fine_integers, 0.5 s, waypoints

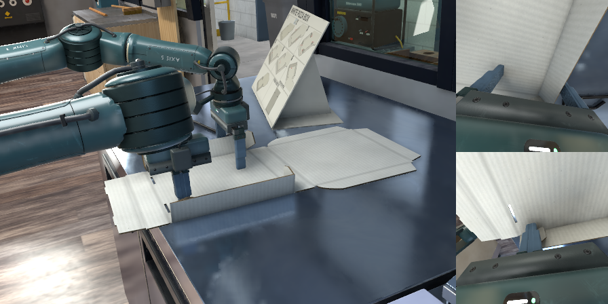R 448 -38 921, 0 -13 -99, 100 -7 1, 0. L 621 140 917, 2 4 -100, 6 100 4, 109. Camera 241 -775 1339, 35 85 -39, 91 -40 -7
44803,-3840,92149,22305,20699,-1384,0,62056,13989,91688,973,31255,595,10927

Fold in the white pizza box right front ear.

42960,1036,92027,22852,21195,-217,1496,61958,13479,90186,1077,31307,1281,9931
